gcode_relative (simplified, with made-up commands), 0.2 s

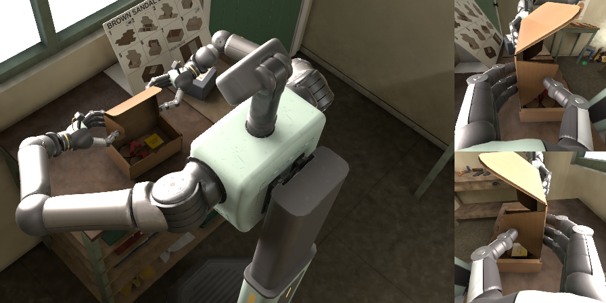R 540 -110 1001, 5 96 -28, 100 -4 3, 43, tips 0 -31 144, 23 30 146, 0 29 146, -23 29 147. L 558 72 1003, -15 -95 -27, -99 16 -3, 43, tips 0 32 145, 23 -30 146, 0 -29 146, -23 -29 147. Base. Camera -338 644 2348, 35 -47 -81, -73 -68 8

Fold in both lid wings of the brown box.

T1 G91 G1 X3.0 Y9.4 Z0.3 A0.0 B0.0 C0.0 S30.5
T1 M100 (thumb) 0.0 3.1 -1.5
T1 M100 (index) 0.0 -0.9 -1.0
T1 M100 (middle) 0.0 -2.3 -0.6
T1 M100 (ring) 0.0 -1.9 -1.0
T2 G91 G1 X1.1 Y-9.7 Z-0.9 A0.0 B0.0 C0.0 S30.9
T2 M100 (thumb) 0.0 -4.5 -1.0
T2 M100 (index) 0.0 2.7 -0.1
T2 M100 (middle) 0.0 2.7 -0.1
T2 M100 (ring) 0.0 1.9 0.0
